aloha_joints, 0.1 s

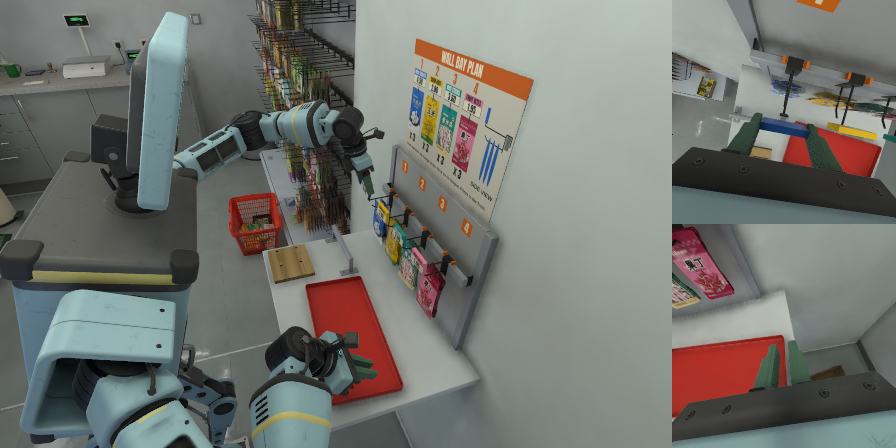R joints 78 62 -79 142 19 -82 -98, 449 -236 971, 76 0 -64, 0 -100 1, 14. L joints 122 37 -90 78 87 -87 -139, 625 248 1123, 29 0 -96, -1 -100 0, 59. Torso joints 463. Base. Camera 254 -624 1674, 24 77 -59, 95 -30 0
[2.137, 0.644, -1.572, 1.365, 1.524, -1.521, -2.426, 0.54, 1.364, 1.080, -1.382, 2.482, 0.324, -1.433, -1.718, 0.13, 0.463, 0.000, 0.000, 0.000]

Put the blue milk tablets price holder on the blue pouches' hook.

[2.121, 0.634, -1.575, 1.348, 1.500, -1.495, -2.422, 0.45, 1.364, 1.080, -1.382, 2.483, 0.324, -1.433, -1.718, 0.13, 0.463, 0.000, 0.000, 0.000]
